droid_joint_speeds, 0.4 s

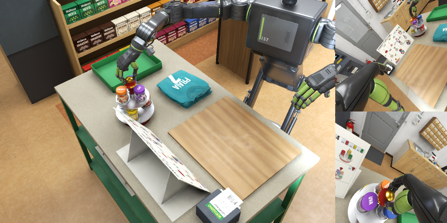R joints 88 55 -75 74 -122 77 -132, 616 -439 1063, 0 1 -100, 87 -49 0, 26, tips 14 27 124, 24 68 125, 6 68 125, -10 40 66, -21 39 59. L joints 95 61 -57 99 99 -90 1, 466 270 1202, -1 0 -100, -77 64 1, 96, tips 15 12 123, 21 -106 124, 4 -106 125, -13 -107 122, -28 -104 102. Torso joints 439. Base. Camera 1328 367 1955, -53 -44 -73, -60 80 -6

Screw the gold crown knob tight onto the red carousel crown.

[0.11, -0.60, -0.13, -0.63, -0.43, 0.96, 1.56, 0.71, 0.002, -0.012, -0.002, 0.002, 0.010, -0.002, 0.000, 0.014, 0.000, 0.000, 0.000, 0.000, 0.000, 0.000, 0.000, 0.00, 0.00, 0.00, 0.00, 0.00, 0.00, 0.00, 0.00, 0.000, 0.000, 0.000, 0.000, 0.000, 0.000, 0.000, 0.000, 0.000, 0.000, 0.000, 0.000, 0.000, 0.000, 0.000, 0.000, 0.000, 0.000, 0.000]
